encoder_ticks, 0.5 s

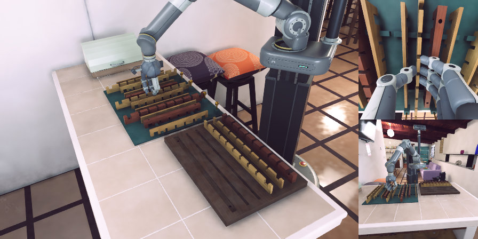R joints 58 54 -7 82 -8 51 43, 345 -579 57, -2 -3 -100, -54 -84 4, 3, tips 0 -14 176, 30 12 178, 0 12 178, -30 12 178. Torso joints 863. Base. Camera 1379 244 794, -68 -45 -58, -51 86 -6
2709,2657,1965,2979,1958,2629,2539,3,0,-14,176,30,12,178,0,12,178,-30,12,178,863,0,0,2048

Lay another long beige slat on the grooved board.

2702,2574,1977,3010,1919,2689,2516,0,0,0,170,30,4,175,0,6,176,-30,5,175,862,0,0,2048
